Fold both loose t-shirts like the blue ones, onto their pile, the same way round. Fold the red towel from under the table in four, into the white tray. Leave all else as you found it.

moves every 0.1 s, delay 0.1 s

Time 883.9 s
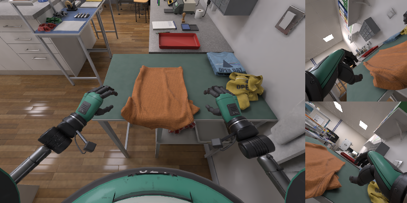C554 R562600331484567572487426566044t515517625i521576625m504576626r488577622l472579609e594583197 L461600330536567565468574441044t515482624i521424625m504424625r487423621l473421610e398576209 E500552

R508489530495504499500 L489489530495504503500
R506489530493504498500 L493490528494504504500
R505490528492503498500 L495490526494504504500
R505491525493503499500 L496491524494503504500
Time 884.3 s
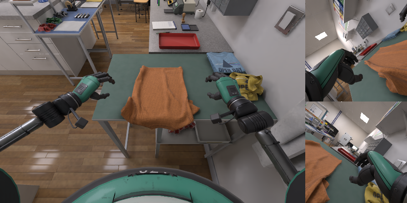C554 R566595345490574567489433573044t515517625i521576625m504576626r488577622l472579609e598589213 L457595343535574558461568437044t515482624i521424625m504424625r487423621l473421610e384565229 E500552

R505492521494503499500 L496492520494503504500
R503493517495503499500 L497493515496502503500
R502494514496502499500 L497493513497502502500
R502494513496502500500 L498495512497502502500
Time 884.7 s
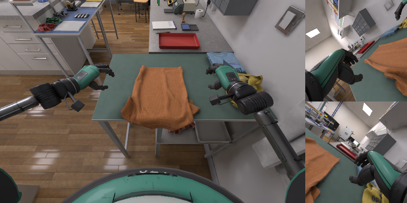C554 R567593353493580560492440579044t515517625i521576625m504576626r488577622l472579609e600590226 L455593350534580550456560434044t515482624i521424625m504424625r487423621l473421610e379551244 E500552

R502495511497502500500 L498495511498502502500
R502497507 L499497507
L500498502499500501500
R500500499
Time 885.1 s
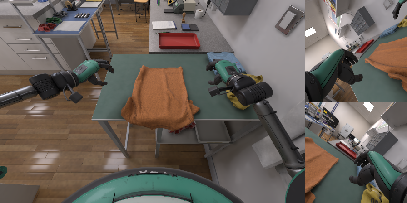C554 R568591357495582557493443582044t515517625i521576625m504576626r488577622l472579609e601590233 L454591354533582547453558433044t515482624i521424625m504424625r487423621l473421610e378545250 E500552

hold
hold
hold
R500500501
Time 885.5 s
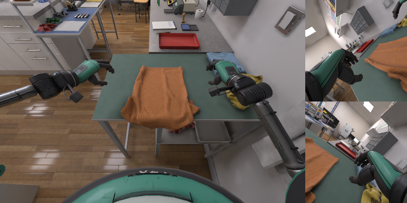C554 R568591357495582557493442582044t515517625i521576625m504576626r488577622l472579609e601590233 L454591354532582547453557433044t515482624i521424625m504424625r487423621l473421610e378544250 E500552

hold
L500500500
hold
R500500500
hold
B503500500
B511500501
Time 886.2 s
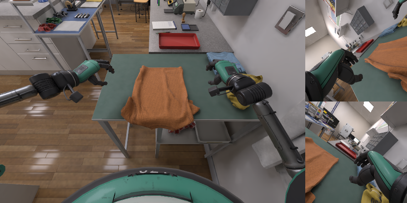C554 R568591357495582557493442581044t515517625i521576625m504576626r488577622l472579609e601590233 L454591354532582547453557433044t515482624i521424625m504424625r487423621l473421610e378544250 E500552

B520499501
B521499501
B515499501
hold
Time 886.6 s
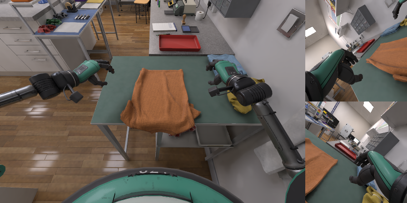C554 R568592357495582557493443582044t515517625i521576625m504576626r488577622l472579609e601590233 L454592354532582547453557432044t515482624i521424625m504424625r487423621l473421610e378544250 E500552

hold
hold
L500498497
hold
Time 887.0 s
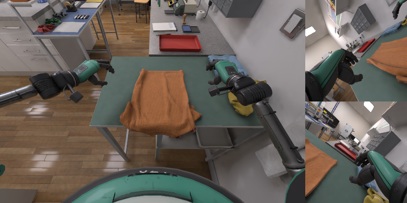C553 R568591357495582558493442581044t515517625i521576625m504576626r488577622l472579609e601591235 L454591355532582547453557433044t515482624i521424625m504424625r487423621l473421610e378545252 E500552

hold
hold
hold
hold
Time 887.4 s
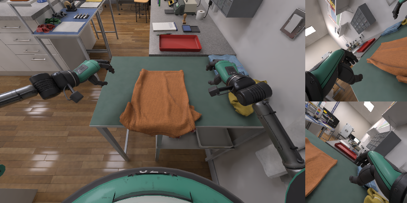C554 R568592357495582557493443582044t515517625i521576625m504576626r488577622l472579609e601590233 L454591354532582547453557433044t515482624i521424625m504424625r487423621l473421610e378544250 E500552

hold
R500502501 L500502501
R500509501e497510500 L500509501e500510500
R500518500e495521500 L500518500e500520500
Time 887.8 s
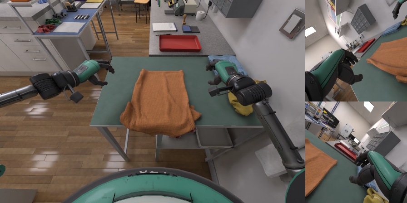C553 R568591357495582557493442581044t515517625i521576625m504576626r488577622l472579609e601591233 L454592354532582547453557433044t515482624i521424625m504424625r487423621l473421610e379545251 E500552

R500525500e494528500 L500525499e500527500
R500525500500500500500e494527500 L500525500500500500500e500527500
R500524500e495525499 L500524500e500526500
R500520500e496524500 L500520500e500524500
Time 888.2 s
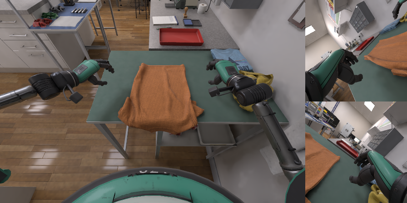C555 R568593355495582557493443582044t515517625i521576625m504576626r488577622l472579609e598593230 L454593352532582547453557432044t515482624i521424625m504424625r487423621l473421610e379547248 E500552

R500513500e498523502 L500513500e498519499
Re499515503 Le498511499
hold
hold
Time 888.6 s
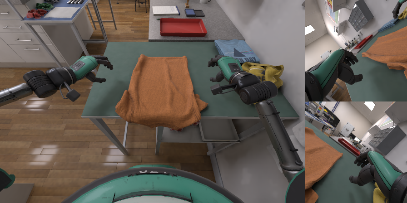C556 R568590352495582557493443582044t515517625i521576625m504576626r488577622l472579609e597592228 L454590350532582547453557432044t515482624i521424625m504424625r487423621l473421610e378545245 E500552

R500500499
hold
R499500500t500499500i500501500m500501500r500501500l500501500 Lt500496500i500502500m500502500r500502500
R493498498499498500500 L503500504499502501500t500494500i500504500m500505500r500505500l500503500
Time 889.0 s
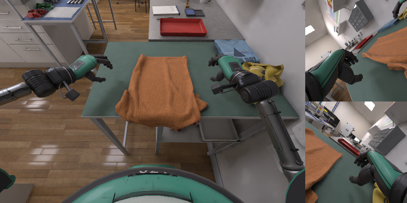C556 R568590352495582557493443582044t515517625i521576625m504576626r488577622l472579609e597592229 L454590350532582547453557433044t515482624i521424625m504424625r487423621l473421610e378545245 E500552

R486495495499496500500 L505499508498504502500t500494500i500504500
R482494494498495499500 L504498511497504503500i500504500m500505500r500505500l500503500
R480494495498494499500 L503499511497504503500i499500500m500500501l500505500
R475492493498492500500 L504498515496505504500t500501500i500499500m500500501r500501500l500500499
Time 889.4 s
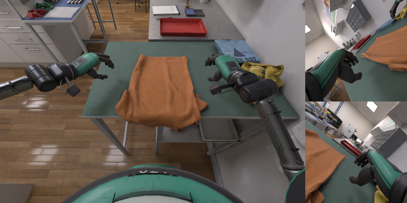C556 R563588351492583555489444582046t515516625i521577625m504577626r487578622l472579609e598592230 L455589353532584543449554433033t515476624i521428625m504429625r487428621l473424610e379542251 E500552

R467489490497490500500 L507497520494507505500t500499500i500500501m500501500r500501500l500503500e508496527
R462487489496489499500 L509496522494509505500t501493499i500504500m500503499e511501529
R461487488496489499500 L510495523494509505500t500499500i500502500m500502499l500502500e514505530
R461486488496489499500 L510496523494509506500i500502500e516505530
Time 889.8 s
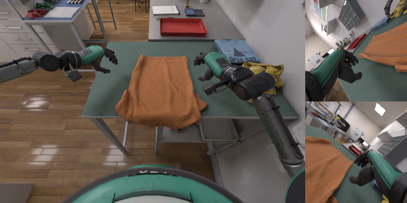C556 R547583346485586549475448582046t515516625i521577625m504577626r487578622l472580609e599590237 L458589361530590532437544435028t515473624i521430625m504431625r487430621l472428610e384542264 E500552

R460486488496488499500 L509496523494509506500t499502500i500501500r500501500l500501500
R461492488495487498500 L508498520495507505500t500498499
R462499488494487497500 L507501515497505504500t500500501i500501500
R462503488494487496500 L506503512498505504500t500499500i500502500
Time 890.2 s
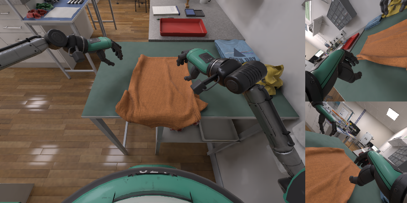C556 R531579341480589542461454580046t515516625i521577625m504577626r487578622l472580609e598590246 L462588370526594521428534440028t515474624i521431625m504431625r487431621l472429609e390544274 E500552

R461504487494486496500 L506504511498505504500t500495499i500504499m500501500
R461504487494486496500 L506504512498504504500t500501500i500501500
R462504488495486495500 L506504512498504504500t500502500i500499500
R462504488495486495500 L506505512497504504500
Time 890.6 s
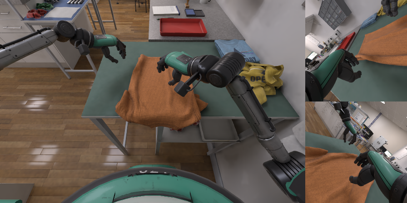C556 R514581335479593529442464573046t515516625i521577625m504577626r487578622l472580609e593590257 L464589375522596516422527444023t515471624i521434625m504432625r487431621l472429609e396545281 E500552

R461503488494486496500 L506504512497504504500
R461503488494487496500 L506504511498504504500
R461504487494487496500 L506504511498505504500i500501500r500501500l500501500
R463507487495487495500 L507506510498505504500t500497500
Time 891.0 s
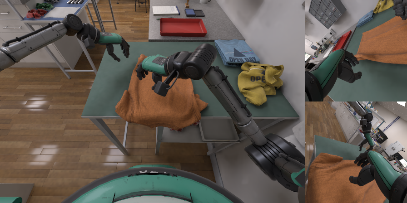C556 R495583328482597516424476560046t515516625i521577625m504577626r487578622l472580609e581588271 L467592380516598510416519449027t515474624i521432625m504432625r487431621l472429609e406545290 E500552

R465511488495487493500 L508508510498504504500t500500501i500500501
R466514489496487492500 L508510509498503504500t500498500i500501500
R466514489496487493500 L508511508498503504500t500501500i501500500m500501501
R466514488496487493500e479487521 L508511508498504504500i500500499
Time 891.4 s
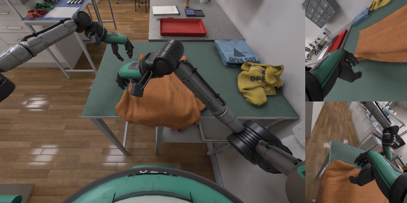C556 R480588323491599506411490545046t515516625i521577625m504577626r487578622l472580609e569586279 L470596384511599506412513454025t515473625i521433626m504432625r487432621l472430609e415546296 E500552

R467514489496487492500e478485521 L508511508499504504500i500499500
R478510493497491495500e482491512 L506507506499503503500
R491503496
hold
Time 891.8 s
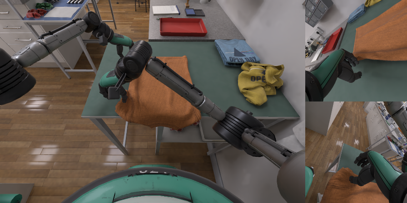C556 R469593319500600500405500531046t515516625i521577625m504577626r487578622l472580609e563581285 L473600387507600503410507458026t515474624i521432625m504433626r487432621l472430609e422546299 E500552

R500499499
L500500500
hold
R500500501
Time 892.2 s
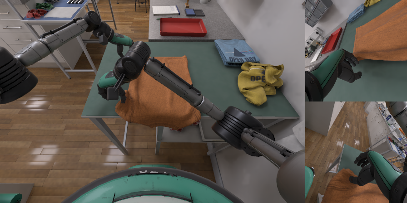C556 R468593319500600500405500531046t515516625i521577625m504577626r487578622l472580609e562581285 L473599387507600503409507458026t515474624i521432625m504433626r487432621l472430609e422546300 E500552

R500499502
hold
hold
hold
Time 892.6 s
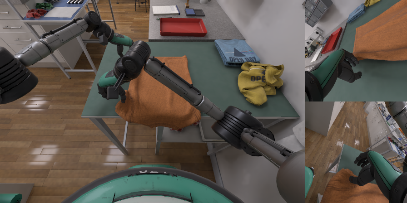C556 R468593319499600500405500531046t515516625i521577625m504577626r487578622l472580609e562581285 L473600387507600503409507458026t515474624i521432625m504433626r487432621l472430609e422546299 E500552

R501504499 L504501504
R501507499 L507503508
R501509499 L509504509
R501509500 L510503509
